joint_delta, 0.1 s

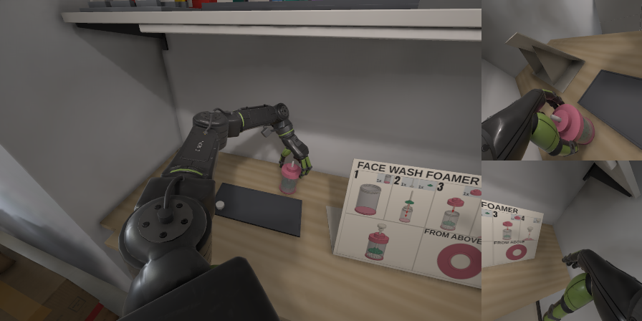R joints 99 37 -66 94 -112 98 -129, 545 -161 358, 0 0 -100, 100 0 0, 96, tips 15 -12 123, 21 106 124, 4 106 125, -13 107 122, -28 104 102. L joints 84 65 -93 54 130 -78 -85, 499 467 107, -2 -1 -100, -38 92 0, 72, tips 17 -2 125, 24 -89 125, 6 -89 125, -10 -43 56, -22 -42 51. Torso joints 452. Base. Head 62 38. Camera 64 77 584, 37 69 -62, 88 -47 0

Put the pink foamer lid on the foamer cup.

R500500500500500500500500 L503502501502498498502516t499510500i500488500m500488500r500501502l500501502 B500500500
